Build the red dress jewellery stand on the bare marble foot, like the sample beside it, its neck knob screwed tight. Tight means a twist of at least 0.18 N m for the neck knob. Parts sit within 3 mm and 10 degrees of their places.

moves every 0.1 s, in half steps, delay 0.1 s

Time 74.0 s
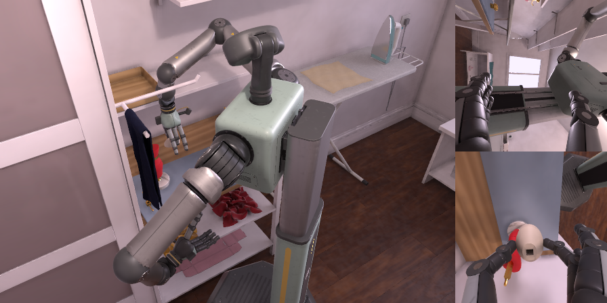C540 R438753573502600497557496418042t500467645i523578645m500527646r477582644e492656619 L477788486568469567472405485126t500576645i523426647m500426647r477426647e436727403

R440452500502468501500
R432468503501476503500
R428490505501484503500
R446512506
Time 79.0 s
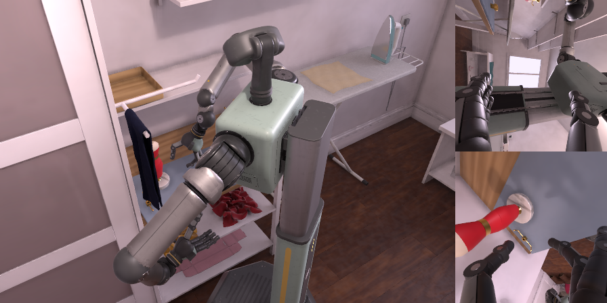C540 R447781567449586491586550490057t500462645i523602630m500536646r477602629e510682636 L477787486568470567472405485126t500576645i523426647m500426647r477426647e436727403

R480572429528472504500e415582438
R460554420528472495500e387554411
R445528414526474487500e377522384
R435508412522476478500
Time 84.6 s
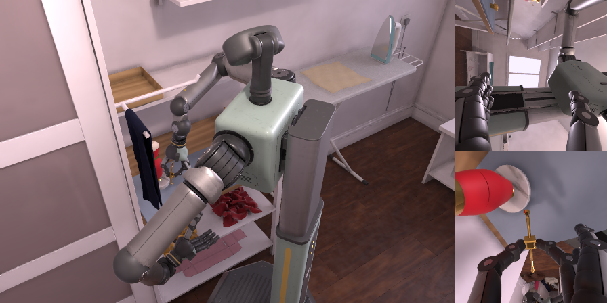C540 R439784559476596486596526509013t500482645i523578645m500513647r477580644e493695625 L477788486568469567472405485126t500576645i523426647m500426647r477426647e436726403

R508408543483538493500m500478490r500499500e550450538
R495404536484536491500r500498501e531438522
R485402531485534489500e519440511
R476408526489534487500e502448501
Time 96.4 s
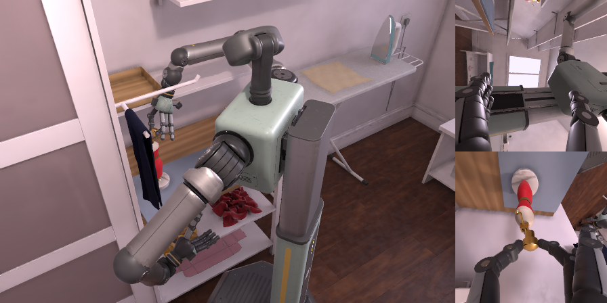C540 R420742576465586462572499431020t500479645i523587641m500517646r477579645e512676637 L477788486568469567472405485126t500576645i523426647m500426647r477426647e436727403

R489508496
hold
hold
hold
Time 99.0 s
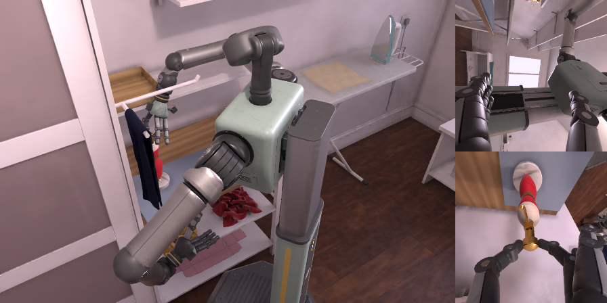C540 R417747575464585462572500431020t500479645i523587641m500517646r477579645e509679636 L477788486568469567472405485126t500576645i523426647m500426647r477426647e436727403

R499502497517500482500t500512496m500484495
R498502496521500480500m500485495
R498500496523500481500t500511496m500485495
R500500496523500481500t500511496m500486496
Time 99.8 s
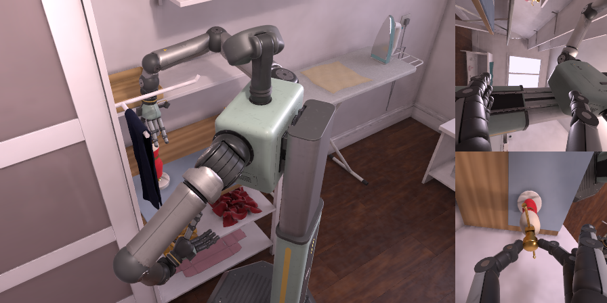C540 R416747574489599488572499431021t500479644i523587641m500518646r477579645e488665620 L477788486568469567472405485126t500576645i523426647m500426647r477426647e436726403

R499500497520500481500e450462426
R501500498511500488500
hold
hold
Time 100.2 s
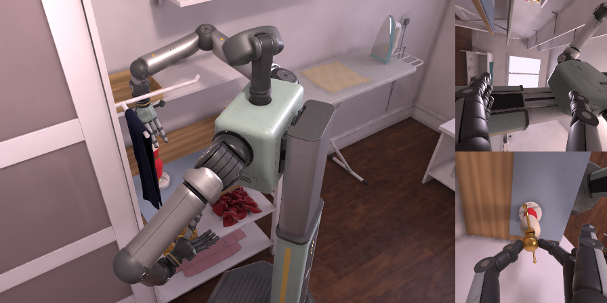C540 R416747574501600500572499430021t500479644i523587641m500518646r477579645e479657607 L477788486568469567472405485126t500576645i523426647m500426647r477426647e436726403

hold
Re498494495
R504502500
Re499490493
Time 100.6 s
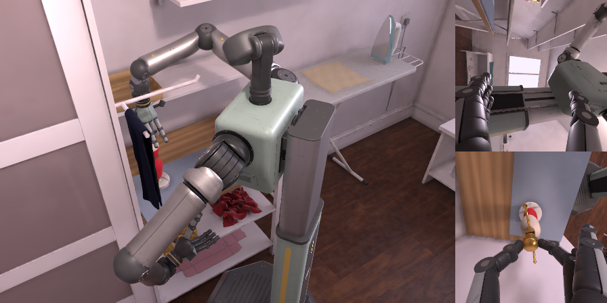C540 R416747574501600499572499431021t500479644i523587641m500518646r477579645e479656606 L477788486568469567472405485126t500576645i523426647m500426647r477426647e436726403

R504502500500506500500e500486491
R503502502502540501500e499486490
R503502502500576500500
R503502502500594500500e497502498
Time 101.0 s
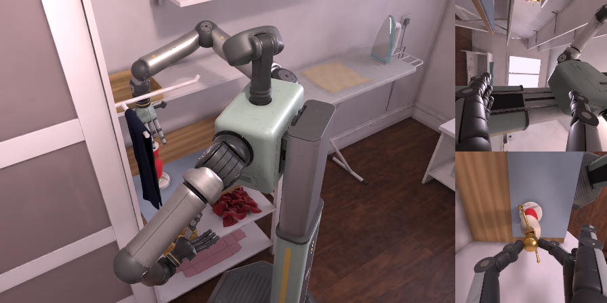C540 R416747574500600500556500417021t500479644i523587641m500518646r477579645e480653605 L477787486568469567472405485126t500576645i523426647m500426647r477426647e436726403

R502502504500596500500
R503500502500596500500e498500496
R503502502500598500500e498500496
R503500502500596500500m500486495e498502496
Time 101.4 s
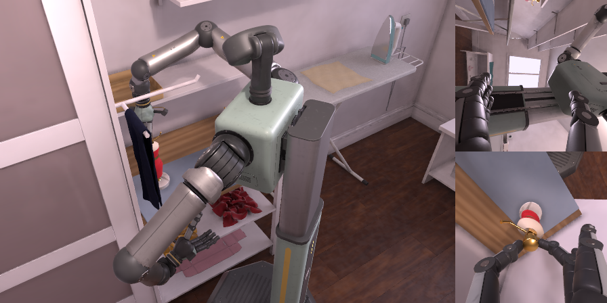C540 R415747574500600500486500401021t500479644i523587641m500518646r477579645e480653605 L477788486568469567472405485126t500576645i523426647m500426647r477426647e436727403

R503500502500598500500e497504498
R503500502500596500500e498500496
R503500502500598500500e498502499
R506500501500598500500e499506502
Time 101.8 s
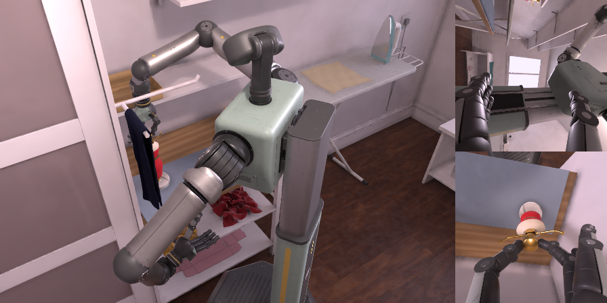C540 R415747575500600500423500436020t500479644i523587641m500518646r477579645e480653605 L477788486568469567472405485126t500576645i523426647m500426647r477426647e436726403

R506500501500598500500e498502499
R506500501500596500500
R506500501500594500500e497506501
R506500501500596500500e498502499
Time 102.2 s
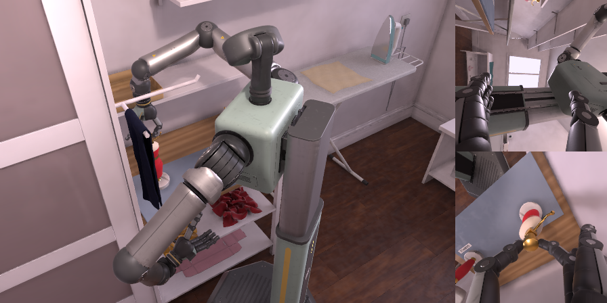C540 R415747575500600500400500504021t500479644i523587641m500518646r477579645e480654606 L477788486568469567472405485126t500576645i523426647m500426647r477426647e436726403

R506500501500592500500
R505500503500554500500
R503500502500518500500
hold
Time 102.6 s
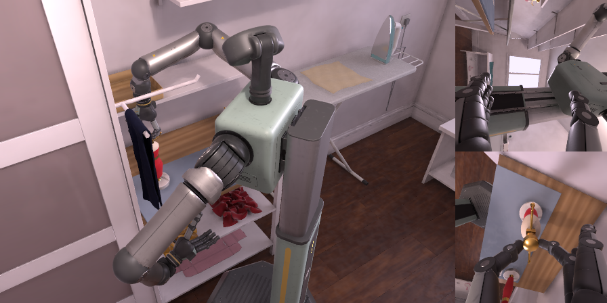C540 R416747575500600500415500553020t500479644i523587641m500518646r477579645e480655607 L477788486568469567472405485126t500576645i523426647m500426647r477426647e436726403

hold
Rt500505499i500501499m500492498
R504498500t500499500i500501500m500499500
Rm500501500
R503500502500494500500i500501499
R502498501500456500500t500499500m500500499e500486491
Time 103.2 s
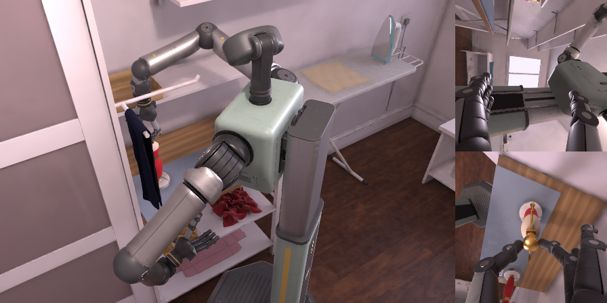C540 R416747575500600501415500553024t500478644i523587641m500520647r477579645e480655607 L477788486568469567472405485126t500576645i523426647m500426647r477426647e436726403

R500498500499414502500t500499500i500499501m500501500
R501496498500396500500t500495500m500505500r500502499
R502496501500394500500t500494500i500508494m500507500r500512493e499474481
R500498500498394499500i500511492r500514492
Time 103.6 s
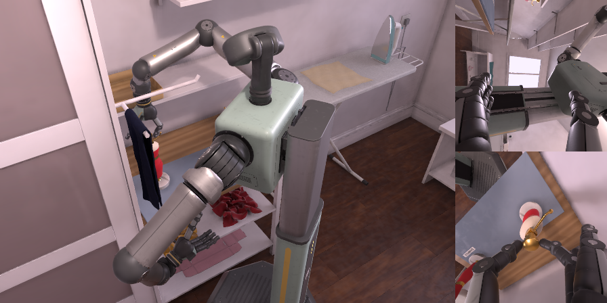C540 R416747575500600501400500503027t500477644i523587641m500521646r477579645e480652605 L477788486568469567472405485126t500576645i523426647m500426647r477426647e436727403

R500498500500392500500i500509493m500503500r500514492
R502498501500392500500r500513491e499476481
R503496499500392500500i500504497r500510492
R503496499500392500500i500505496r500507494e498488487
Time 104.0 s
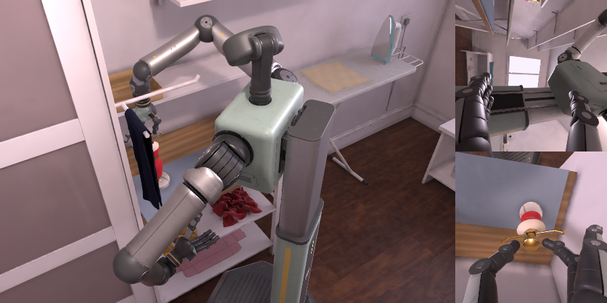C540 R415747575500600500437500423037t500472644i523594637m500527646r477597634e481646601 L477787486568469567472405485126t500576645i523426647m500426647r477426647e436726403

R503498499500394500500
R501498498499394502500i500504497r500504497e498500496
R503498499500396500500i500504497e497506501
R505500498500392500500i500504497r500502498
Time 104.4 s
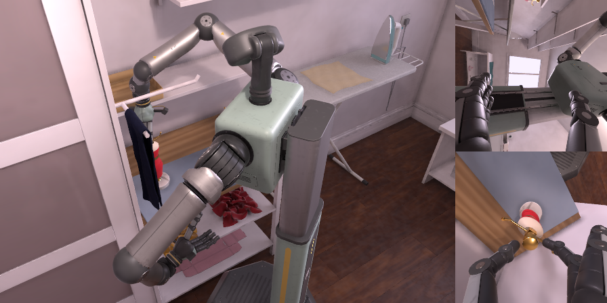C540 R415747574500600500513500401037t500472644i523598633m500527646r477601630e481643599 L477788486568469567472405485126t500576645i523426647m500426647r477426647e436726403

R505498498500394500500i500504496e498502496
R505498498500394500500
R504500500500396500500e497502498
R504498500500392500500e496506502
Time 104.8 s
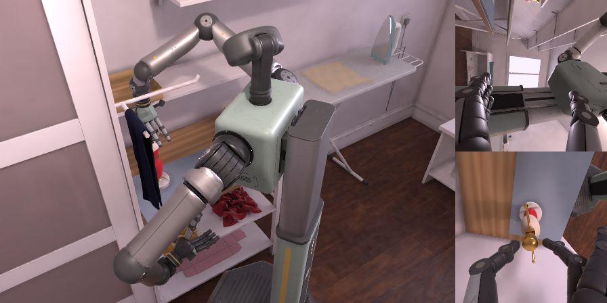C540 R416747574500600500581500442037t500472644i523602630m500527646r477603629e481643599 L477788486568469567472405485126t500576645i523426647m500426647r477426647e436727403

R506498501500402500500
R505498503500438500500
hold
R503498499
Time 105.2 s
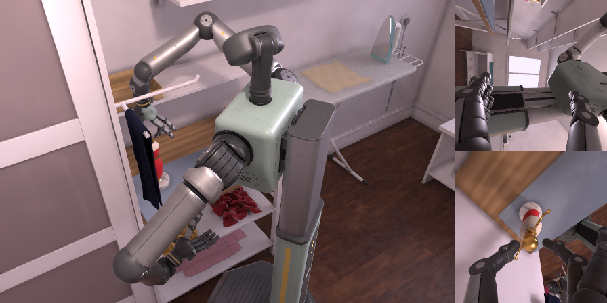C540 R416747574501600500600499496037t500472644i523603629m500527646r477603629e481642598 L477788486568469567472405485126t500576645i523426647m500426647r477426647e436726403

hold
Rt500501500m500499500
R505500503t500504500m500495500
Rt500508500m500492500
R505500503t500510500m500489500
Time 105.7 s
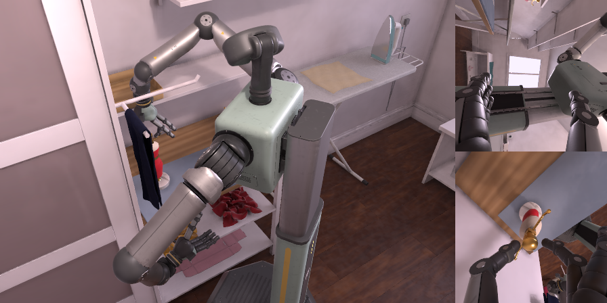C540 R416747574501600500600499495033t500474644i523603629m500524646r477603629e481642598 L477788486568469567472405485126t500576645i523426647m500426647r477426647e436726403

R503500502t500511500m500489500
Rt500500499i500500501m500499499
R504500500500506500500t500503498i500497503m500494497r500496503
R504500500500544500500t500507497i500494505m500488494r500494505
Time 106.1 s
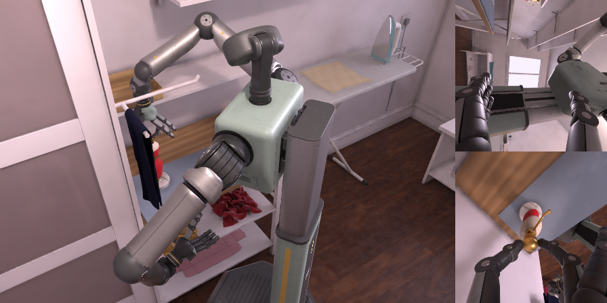C540 R416747574500600500600500495023t500477645i523603628m500519647r477602629e481642599 L477788486568469567472405485126t500576645i523426647m500426647r477426647e436726403

R504500500500584500500t500509497i500492507m500487495r500494505
R502500501500602500500t500511497i500493506m500486495r500494505
R502498501500604500500i500495504m500487496r500494505
R503498499500606500500i500496503r500493505
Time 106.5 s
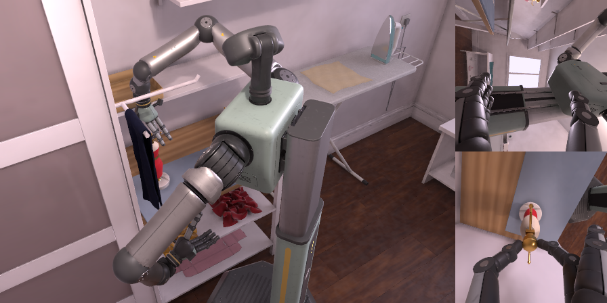C540 R416747574500600500578500437021t500478644i523593637m500517646r477595635e481647602 L477788486568469567472405485126t500576645i523426647m500426647r477426647e436726403

R503500499500604500500i500497502m500487495r500493504
R503500499500604500500r500494504
R503498499500604500500i500499501r500493504e498512503
R504498500500606500500i500499501r500493504e498500496
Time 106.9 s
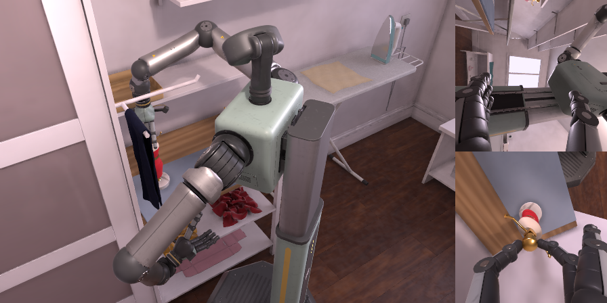C540 R416747574500600500509500400021t500478645i523589640m500516646r477588640e480653605 L477788486568469567472405485126t500576645i523426647m500426647r477426647e436726403

R503500499500606500500r500496502e498496495
R503500499500606500500r500497502e496502495
R503500499500604500500e498504499
R504500500500606500500e498504499
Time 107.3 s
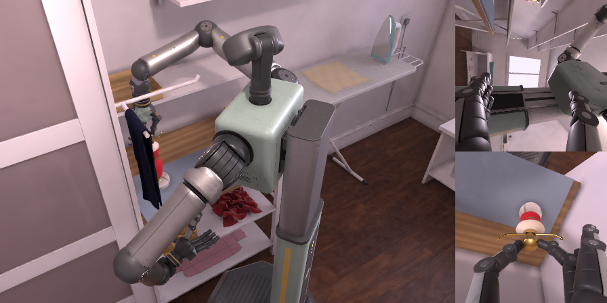C540 R415747574500600500434500425021t500478645i523588641m500517646r477582644e480653605 L477788486568469567472405485126t500576645i523426647m500426647r477426647e436726403

R504500500500604500500r500500499e499500497
R503498499499604502500e498502499
R503498499499606502500e497506501
R504500500500604500500r500497501e497502498
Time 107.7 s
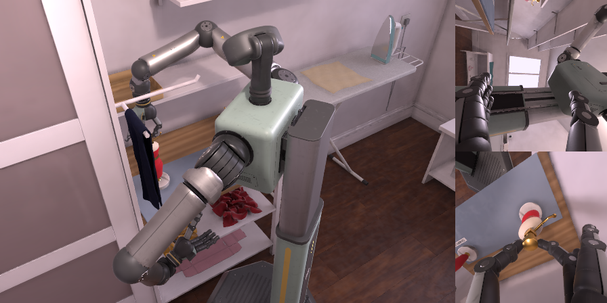C540 R415747575500600500400500496021t500478645i523588641m500517646r477581644e480653605 L477788486568469567472405485126t500576645i523426647m500426647r477426647e436726403

R502500501500596500500
R501498498500558500500
R501498498499520502500
hold
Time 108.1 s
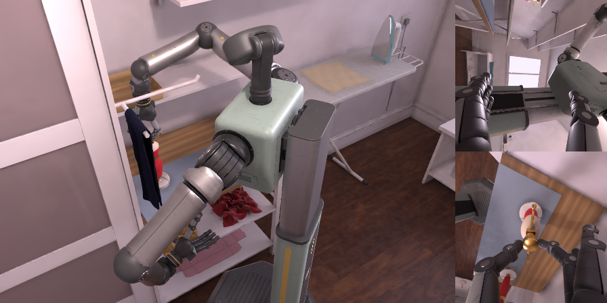C540 R415747575500600501413500550021t500479645i523588641m500517646r477578645e480655606 L477788486568469567472405485126t500576645i523426647m500426647r477426647e436726403

hold
R503498499t500507498m500489497
R503496499t500502499m500496499
Rt500499500m500501500
R501498498500492500500
R502498497500456500500t500499500e498486487
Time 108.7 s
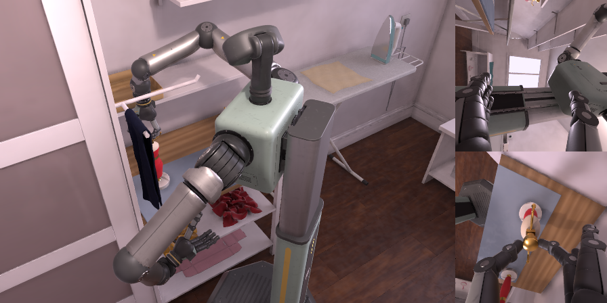C540 R415747575500600500413500550023t500478645i523588641m500518646r477578645e480655606 L477788486568469567472405485126t500576645i523426647m500426647r477426647e436726403

R503498499500416500500t500499500m500501500
R503498499500398500500t500497500m500503500
R503498499500398500500t500494500i500505497m500507500r500508496e500478484
R503498502500396500500t500495500i500507495r500514493
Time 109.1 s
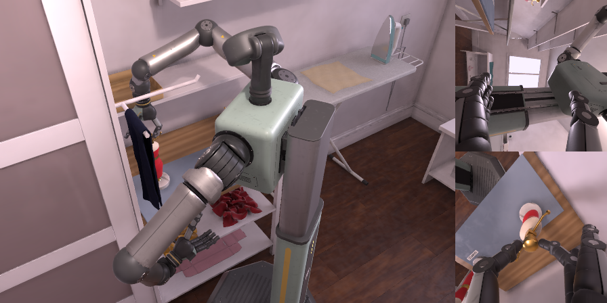C540 R415747574500600500400500499026t500476645i523588641m500520646r477578645e480651604 L477788486568469567472405485126t500576645i523426647m500426647r477426647e436726403

R504498500500394500500t500497500r500514492
R505498498500398500500i500509493r500513491e501476482
R505500498500398500500i500507494r500511491
R504498500500398500500i500507494r500509493e499488490
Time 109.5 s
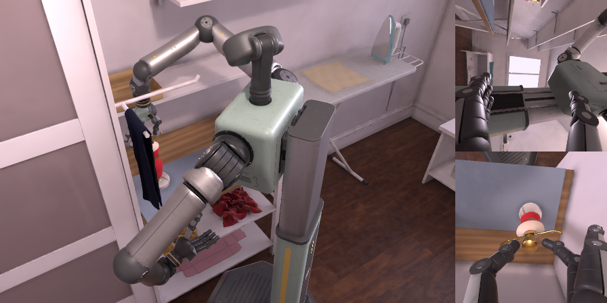C540 R416747574500600500431500427036t500472645i523595636m500526646r477593637e481646601 L477788486568469567472405485126t500576645i523426647m500426647r477426647e436726403

R503498502500396500500i500504496
R503498502500398500500r500503498e499500497
R504500500500394500500i500504496
R504500500500394500500i500504496e498502499
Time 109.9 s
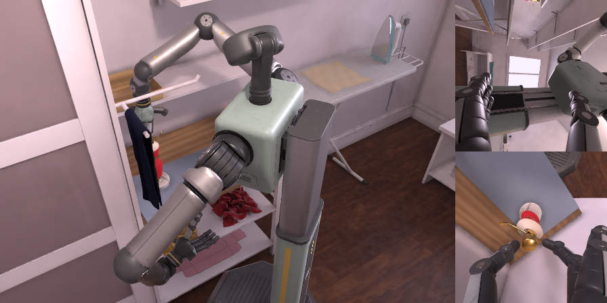C540 R416747574500600500502500400037t500472645i523598633m500526646r477602629e481643599 L477788486568469567472405485126t500576645i523426647m500426647r477426647e436727403

R504498500500394500500i500504496e499504502
R505498503500396500500e498506503
R504498505500396500500e497506501
R503498502500398500500i500507494e497504501
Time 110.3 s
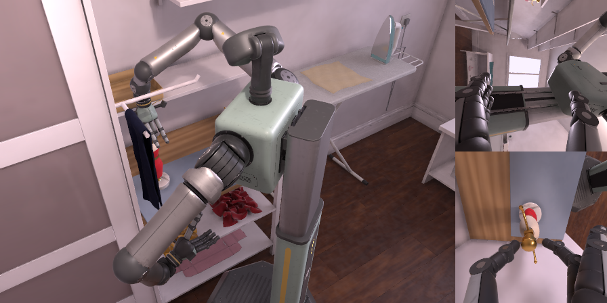C540 R416747574500600500574500432037t500472645i523598633m500526646r477603629e481643600 L477788486568469567472405485126t500576645i523426647m500426647r477426647e436726403

R503500502500402500500
R503498502500438500500i500504496
R504498500500478500500i500501499e498504499
hold
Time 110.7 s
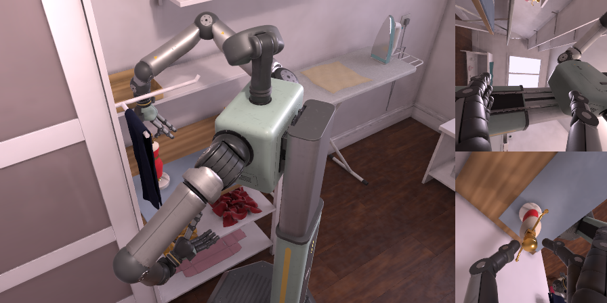C540 R416747575500600500599500488037t500472645i523603629m500526646r477603629e481642599 L477788486568469567472405485126t500576645i523426647m500426647r477426647e436726403

Ri500503497
Ri500503497
hold
R502500501t500503500i500502498m500497500
R501500503t500507500m500494500
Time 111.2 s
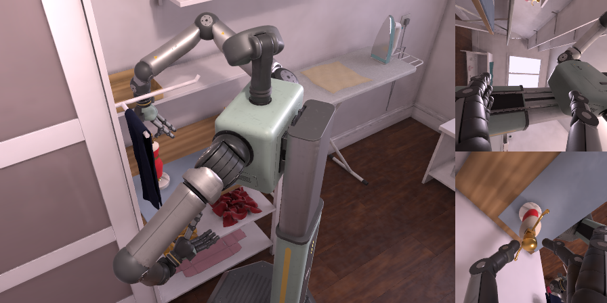C540 R417747574500600500600500492037t500472645i523601631m500526646r477603629e481643599 L477788486568469567472405485126t500576645i523426647m500426647r477426647e436726403

R501500503t500510500i500502498m500490500
R502500501t500512500m500489500
Rt500502499i500502498m500498499
Rt500504498i500500499m500494497r500498502
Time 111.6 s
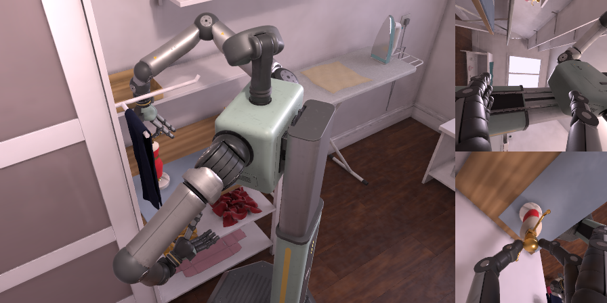C540 R416747575500600500600500491023t500479645i523600631m500519647r477603629e481643599 L477788486568469567472405485126t500576645i523426647m500426647r477426647e436726403

R504500500500522500500t500507496i500497502m500487494r500495505
R504500500500566500500t500509496i500495504m500486494r500492506
R503498499500594500500t500511496i500495504m500486495r500493506
R502498501499602502500i500496503m500487496r500494505
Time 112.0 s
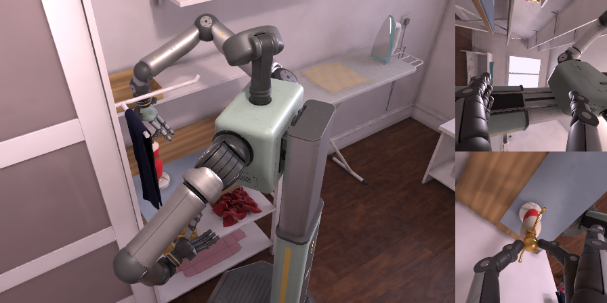C540 R416747574501600500595500469021t500478644i523594636m500518645r477598634e481645601 L477788486568469567472405485126t500576645i523426647m500426647r477426647e436726403

R502498501499604502500t500511497r500493505e496522511
R503498499500604500500i500498501
R503498499500604500500i500498501
R503498499500602500500r500496502
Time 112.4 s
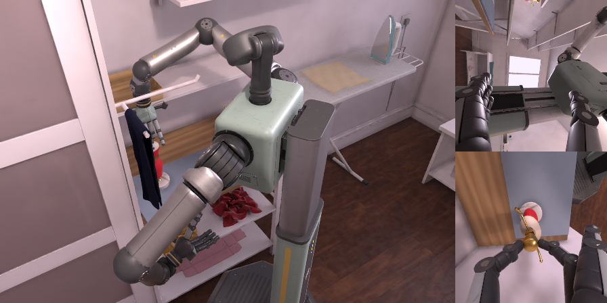C540 R416747574500600500544500410021t500479645i523590639m500518646r477589640e480651604 L477788486568469567472405485126t500576645i523426647m500426647r477426647e436726403

R502500501500602500500i500497502r500496502e495508497
R503500499500604500500i500496503r500496502
R503498499500606500500r500495502e497496494
R502500501500604500500i500499500r500495502
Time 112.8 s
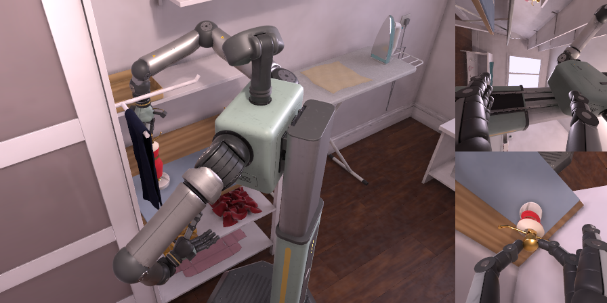C540 R415747574500600500468500405021t500479645i523587641m500518646r477585642e480654605 L477788486568469567472405485126t500576645i523426647m500426647r477426647e436727403

R503500499500604500500i500503498r500495502e498500496
R503500499499606502500e498502499
R503500499499602502500e498500496
R502500501500604500500
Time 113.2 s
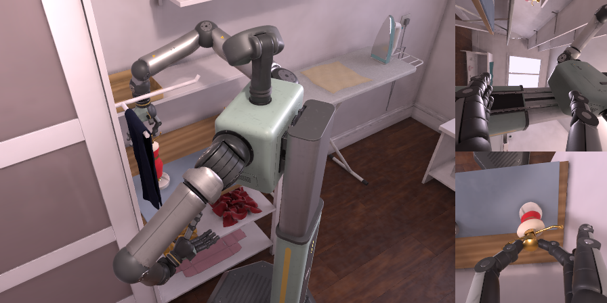C540 R415747574500600500410500456021t500479645i523586642m500518646r477579644e480653605 L477788486568469567472405485126t500576645i523426647m500426647r477426647e436726403

R502500501500602500500e496510500
R502500501500606500500e498502499
R502500501500580500500
R502500501499540502500
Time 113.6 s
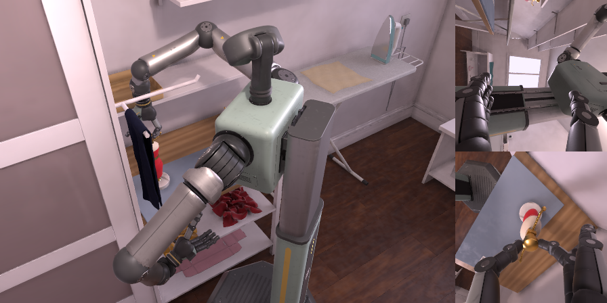C540 R415747575500600501406500533021t500479645i523587641m500518646r477579644e480654605 L477788486568469567472405485126t500576645i523426647m500426647r477426647e436726403

hold
hold
R502498501500498500500t500508498i500501499m500490497
Rt500503499m500497499
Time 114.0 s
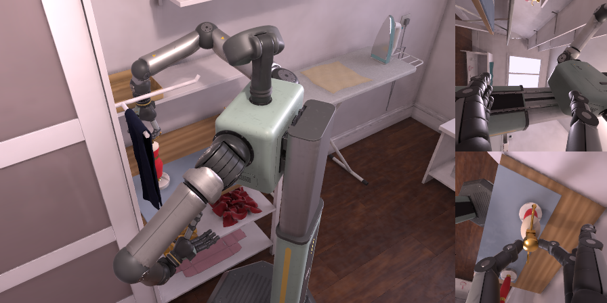C540 R415747575500600500413500549021t500479645i523587641m500518646r477579644e480655606 L477788486568469567472405485126t500576645i523426647m500426647r477426647e436727403

Rt500499500i500501500m500501500
R502498501500492500500
R502498501500456500500t500499500m500501500
R501498498500416500500m500501500e501478487
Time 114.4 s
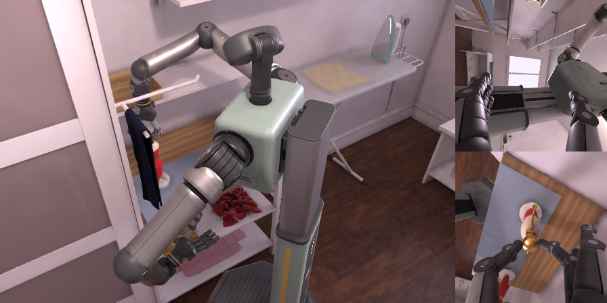C540 R415747575500600500410500543024t500477645i523586642m500519646r477579644e480655606 L477788486568469567472405485126t500576645i523426647m500426647r477426647e436727403

R503498499500398500500t500497500i500499501m500503500
R503498499500396500500t500495500i500505497m500506500r500508496
R502500501499396502500t500494499i500510493r500516491e502476485
R503498502499396502500t500497500i500507495r500516490
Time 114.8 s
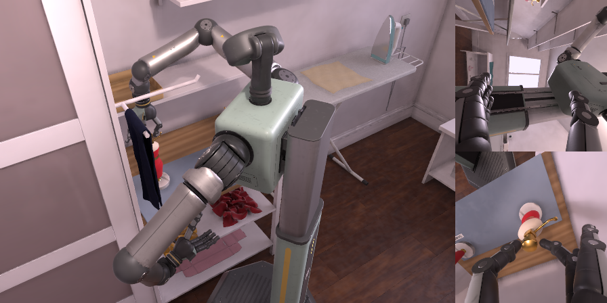C540 R415747574500600500405500469031t500474645i523589640m500523646r477583643e480650603 L477788486568469567472405485126t500576645i523426647m500426647r477426647e436727403

R504498500500394500500t500499500i500505496m500502500r500514490
R505498498500396500500i500505496r500510493
R504498500500398500500i500507494
R504498500500396500500i500507494r500504497e498494492
